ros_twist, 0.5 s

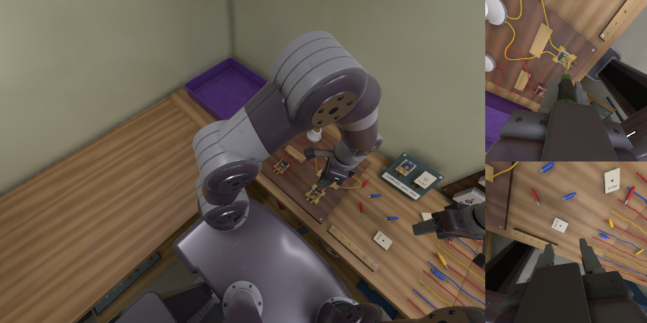R 422 -250 172, 1 -1 -100, 59 -81 1, 52. L 357 45 161, 1 0 -100, -92 -39 -1, 30. Base. Camera -13 46 749, 34 34 -88, 71 -70 0

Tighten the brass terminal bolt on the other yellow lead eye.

right_twist: {linear: {x: 0.000, y: 0.000, z: 0.000}, angular: {x: 0.00, y: 0.00, z: 0.00}}
right_gripper: {position: 0.052}
left_twist: {linear: {x: 0.005, y: -0.003, z: 0.000}, angular: {x: 0.02, y: 0.00, z: -2.24}}
left_gripper: {position: 0.021}
cmd_vel: {linear: {x: 0.000, y: 0.000}, angular: {z: 0.000}}
